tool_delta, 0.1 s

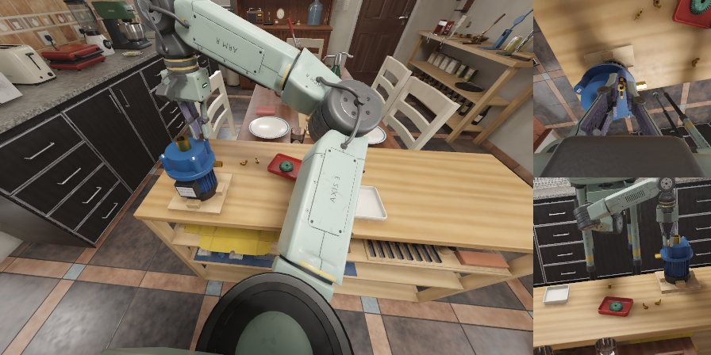R -175 265 422, 0 100 0, 95 0 -30, 11. Base. Head 5 47. Camera 489, 0 73 68, 100 0 0

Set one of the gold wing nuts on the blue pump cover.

R500499507500500500489 B500500500
